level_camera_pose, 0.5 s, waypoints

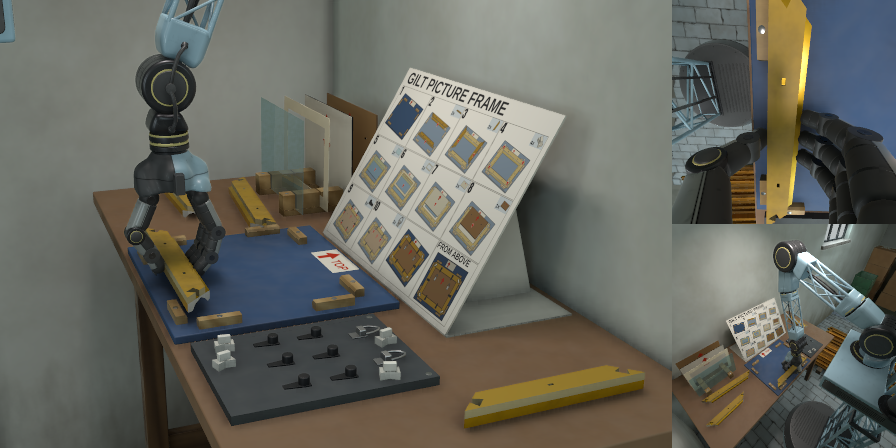R -251 497 1337, 1 100 -1, 93 -1 37, 36, tips 0 -31 175, 30 29 178, 0 29 178, -30 29 178. Base. Camera 538, 0 31 95, 100 0 0
R437624584501600499593499537036t500500500i500500500m500500500r500500500 B500500500

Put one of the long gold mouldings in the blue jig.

R437629584502600500593498537022t500521493i500487496m500487496r500487496
